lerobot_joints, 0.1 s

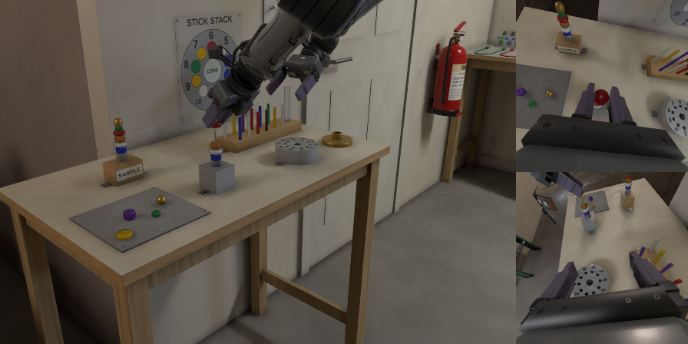R joints 48 47 -92 92 -16 12 -137, 442 -75 171, 17 81 -57, 98 -21 -1, 94. L joints 5 54 -50 111 1 -40 -123, 456 232 166, 68 -17 -72, -24 -97 0, 28. Torso joints 671. Base. Camera -189 1100 469, 48 -79 -37, -85 -52 -1
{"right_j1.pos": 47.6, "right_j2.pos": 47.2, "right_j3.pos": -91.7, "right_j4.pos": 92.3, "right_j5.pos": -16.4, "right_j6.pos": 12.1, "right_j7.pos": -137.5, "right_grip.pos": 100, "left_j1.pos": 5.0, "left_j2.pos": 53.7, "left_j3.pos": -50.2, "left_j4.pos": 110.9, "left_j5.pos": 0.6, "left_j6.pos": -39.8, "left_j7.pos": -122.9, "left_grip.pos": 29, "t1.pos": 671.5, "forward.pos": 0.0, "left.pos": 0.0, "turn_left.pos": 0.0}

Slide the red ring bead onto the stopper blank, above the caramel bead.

{"right_j1.pos": 47.6, "right_j2.pos": 47.2, "right_j3.pos": -91.7, "right_j4.pos": 92.3, "right_j5.pos": -16.4, "right_j6.pos": 12.1, "right_j7.pos": -137.5, "right_grip.pos": 100, "left_j1.pos": 5.0, "left_j2.pos": 53.7, "left_j3.pos": -50.2, "left_j4.pos": 110.8, "left_j5.pos": 0.5, "left_j6.pos": -39.8, "left_j7.pos": -122.8, "left_grip.pos": 20, "t1.pos": 671.5, "forward.pos": 0.0, "left.pos": 0.0, "turn_left.pos": 0.0}
